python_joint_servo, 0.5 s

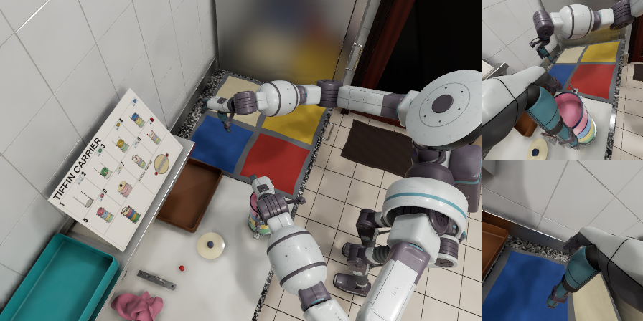R joints 87 19 -52 88 18 -94 60, 900 -54 157, 13 -4 -99, 95 -29 13, 119, tips 21 -14 152, 30 130 154, 6 130 155. L joints -26 101 54 129 102 -48 1, 555 256 233, -5 -11 -99, -70 72 -4, 119, tips 21 14 152, 30 -128 154, 6 -130 155. Torso joints 449. Base. Camera 411 849 1519, 19 -47 -86, -92 -38 0
right.servo_j([1.525, 0.338, -0.911, 1.539, 0.311, -1.633, 1.051])
right.gripper.move(0.119)
right.move_thumb(0.021, -0.014, 0.152)
right.move_index(0.030, 0.130, 0.154)
right.move_middle(0.006, 0.130, 0.155)
left.servo_j([-0.446, 1.756, 0.946, 2.245, 1.785, -0.835, 0.015])
left.gripper.move(0.119)
left.move_thumb(0.021, 0.014, 0.152)
left.move_index(0.030, -0.128, 0.154)
left.move_middle(0.006, -0.130, 0.155)
torso.move(0.449)
base.move(0.000, 0.000, 0.000)

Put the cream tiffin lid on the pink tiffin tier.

left.servo_j([-0.362, 1.766, 0.984, 2.226, 1.875, -0.923, 0.017])
left.move_index(0.029, -0.130, 0.154)
